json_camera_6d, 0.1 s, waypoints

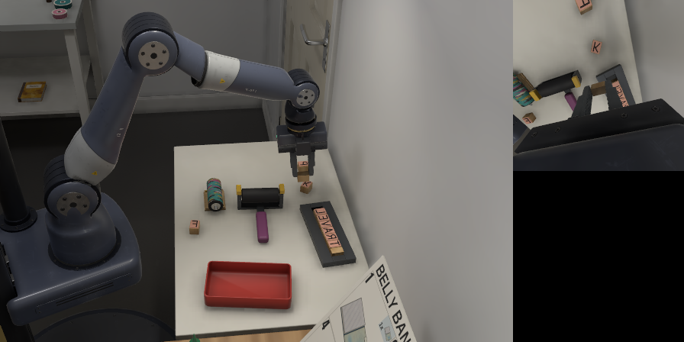R 110 -2 1430, 8 78 63, 100 -9 -1, 27. Base. Camera 1000, 1 -78 -62
{"arm": {"position": [0.110, -0.002, 1.430], "rotation": [-0.043, -0.625, 0.779, 0.996, -0.086, -0.014], "gripper": 0.027}, "base": [0.000, 0.000, 0.000]}

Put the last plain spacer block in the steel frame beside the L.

{"arm": {"position": [0.146, 0.055, 1.449], "rotation": [-0.197, -0.615, 0.764, 0.974, -0.213, 0.079], "gripper": 0.016}, "base": [0.000, 0.000, 0.000]}
